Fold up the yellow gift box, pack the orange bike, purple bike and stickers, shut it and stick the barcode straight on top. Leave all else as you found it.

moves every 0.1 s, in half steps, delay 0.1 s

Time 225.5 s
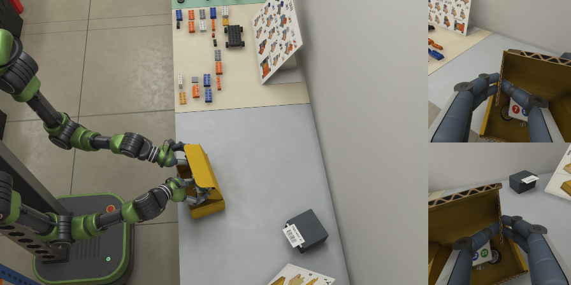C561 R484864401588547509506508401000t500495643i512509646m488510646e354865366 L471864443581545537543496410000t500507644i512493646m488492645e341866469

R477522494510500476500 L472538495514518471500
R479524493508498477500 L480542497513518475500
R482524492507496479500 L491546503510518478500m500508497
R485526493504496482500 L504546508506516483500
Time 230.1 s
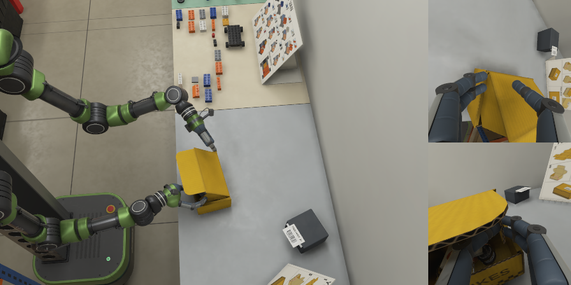C561 R483875402598519501498512401000t500495644i512508646m488510646e343867365 L492870451548579461529444422043t500531646i512471646m488471647e376855478

L498528480
L495522490
L496514492m500503500
Lm500504500
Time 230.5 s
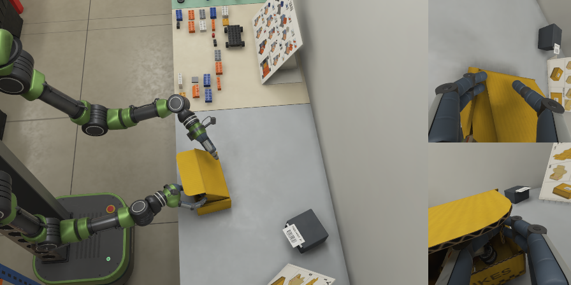C561 R483875402598519501498512401000t500495643i512509646m488510646e343867365 L492874448548579462529445422044t500531646i512471646m488467646e376855477

hold
Lm500505500
hold
Lm500506500
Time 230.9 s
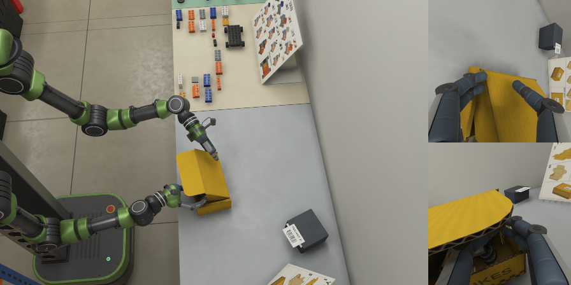C561 R483875402598519501498512401000t500495643i512509646m488510646e343867365 L492874447548579462529445422044t500531646i512471646m488468646e376855477

Rt500510495i500488495m500492497
R497500497499492502500t500504498i500495498m500497499 L496502501498490499500m500506500
R494500492499484502500t500499500i500501500m500501500 L494504504498480499500m500506500
R491498489500478500500t500498500i500502500m500502500 L494508504498476499500
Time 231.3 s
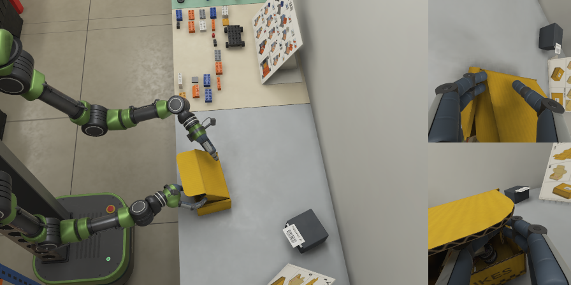C561 R483875402598519502500512401000t500494644i512510647m488510646e343867365 L492874448549579463531445423043t500531646i512471646m488470647e374856476

R486498485500476500500t500497500i500502500m500503500 L495512503500480500500
R461492478500482500500t500496500i500503500m500504500 L496516501
R430484468t500488501i500509500m500511500 L496516499m500501500
R426476444t500488501i500509499m500508500 L496514499
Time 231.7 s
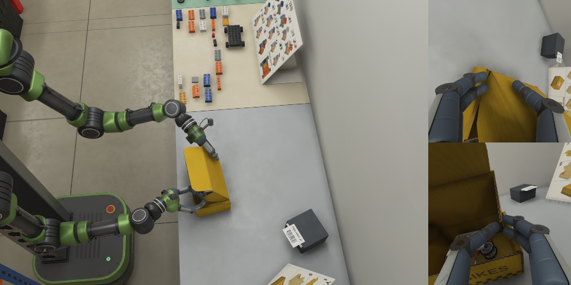C561 R479875399597520513511512401007t500490644i512514647m488514646e339867364 L492876448552579468539444426041t500531646i512471646m488475646e371857475

R441470419i500508499 Lm500497501
R468460401497498501500t500495501i500503500 Lm500495501
R489450395496496505500 L499508497m500493502
R492428423489490515500 Lm500491502
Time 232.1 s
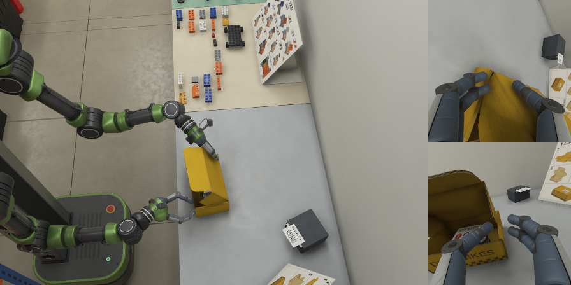C561 R470870387597520515513511401025t500479645i512522646m488521646e333867364 L492877448552579468539444427040t500531646i512471646m488478645e371857475

R487406464482486528500i500499500 Lm500490502
R478396509477484537500 Lm500488502
R472400546477486539500 Lm500487503
R474424578481490532500 Lm500486503
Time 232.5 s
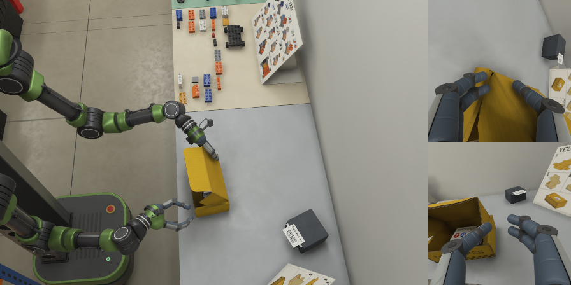C561 R469858381593532520519506402026t500478645i512522647m488521646e339867363 L492877448552579468539445427040t500531646i512471646m488477645e371857475

R479450601487494519500 Lm500485503
R484474617494496511500 Lm500484503
R488486625 Lm500483503
R489494627 Lm500482503
